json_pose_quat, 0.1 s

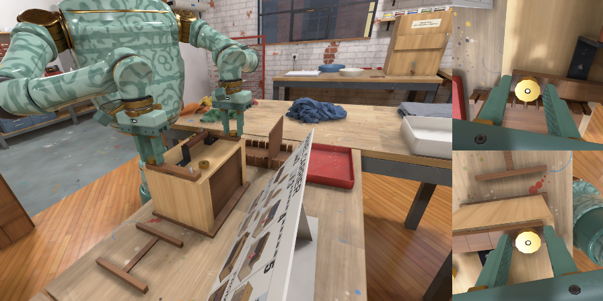R 455 -130 204, 0 0 -100, -86 -50 0, 38. L 467 126 205, 0 0 -100, -94 -35 0, 38. Base. Camera 962 -253 457, -73 51 -46, 60 80 -7
{"right": {"position": [0.455, -0.130, 0.204], "rotation": [0.000, 0.867, -0.498, 0.001], "gripper": 0.038}, "left": {"position": [0.467, 0.126, 0.205], "rotation": [0.000, 0.823, -0.569, 0.001], "gripper": 0.038}, "base": [0.000, 0.000, 0.000]}

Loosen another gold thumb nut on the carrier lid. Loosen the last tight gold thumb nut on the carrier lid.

{"right": {"position": [0.455, -0.129, 0.204], "rotation": [0.001, 0.715, -0.700, 0.001]}, "left": {"position": [0.468, 0.126, 0.204], "rotation": [-0.003, 0.654, -0.756, -0.002]}}
